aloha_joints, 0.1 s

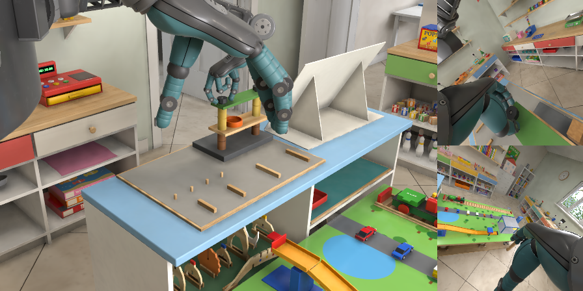R joints 36 124 -13 133 108 -58 34, 388 -361 485, 0 0 -100, 100 0 0, 96, tips 15 -12 123, 21 106 124, 4 106 125, -13 107 122. L joints 90 59 -110 71 113 -105 -154, 461 469 190, 0 0 -100, 96 27 0, 36, tips 16 -21 124, 24 -73 125, 6 -71 125, -10 -42 58. Torso joints 489. Base. Camera 351 -830 682, 7 89 -44, 100 -7 1
[1.577, 1.033, -1.918, 1.233, 1.967, -1.837, -2.692, 0.37, 0.016, -0.021, 0.124, 0.024, -0.073, 0.125, 0.006, -0.071, 0.125, -0.010, -0.042, 0.058, 0.624, 2.159, -0.226, 2.319, 1.891, -1.012, 0.592, 1.00, 0.015, -0.012, 0.123, 0.021, 0.106, 0.124, 0.004, 0.106, 0.125, -0.013, 0.107, 0.122, 0.489, 0.000, 0.000, 0.000]

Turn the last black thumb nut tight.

[1.579, 1.035, -1.917, 1.236, 1.967, -1.838, -2.689, 0.41, 0.015, -0.020, 0.124, 0.024, -0.074, 0.125, 0.007, -0.075, 0.125, -0.010, -0.040, 0.064, 0.624, 2.159, -0.226, 2.319, 1.891, -1.012, 0.593, 1.00, 0.015, -0.012, 0.123, 0.021, 0.106, 0.124, 0.004, 0.106, 0.125, -0.013, 0.107, 0.122, 0.489, 0.000, 0.000, 0.000]
